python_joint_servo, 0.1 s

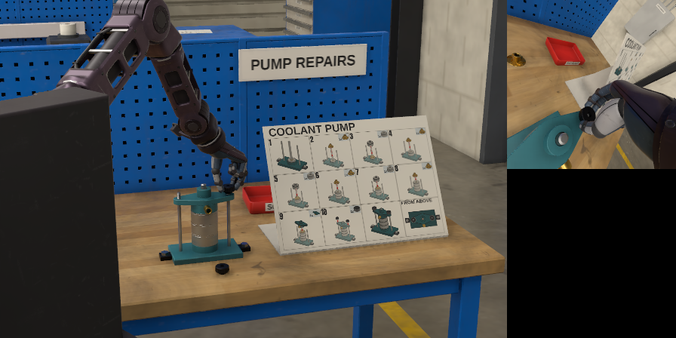R joints -23 132 -64 98 66 -12 136, 189 -659 159, 0 0 -100, -12 -99 0, 22, tips 13 22 104, 20 56 105, 5 56 105, -8 35 48, -18 35 43. Torso joints 675. Base. Camera -1011 488 712, 67 -68 -30, -72 -70 0
arm.servo_j([-0.406, 2.297, -1.124, 1.718, 1.153, -0.209, 2.368])
arm.gripper.move(0.022)
arm.move_thumb(0.013, 0.022, 0.104)
arm.move_index(0.020, 0.056, 0.105)
arm.move_middle(0.005, 0.056, 0.105)
arm.move_ring(-0.008, 0.035, 0.048)
arm.move_little(-0.018, 0.035, 0.043)
torso.move(0.675)
base.move(0.000, 0.000, 0.000)

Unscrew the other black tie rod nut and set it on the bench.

arm.servo_j([-0.090, 2.222, -1.249, 1.723, 0.782, -0.202, 2.287])
arm.gripper.move(0.008)
arm.move_thumb(0.013, 0.041, 0.097)
arm.move_index(0.019, 0.047, 0.102)
arm.move_middle(0.005, 0.047, 0.101)
arm.move_ring(-0.009, 0.036, 0.047)
base.move(0.000, 0.000, 0.001)
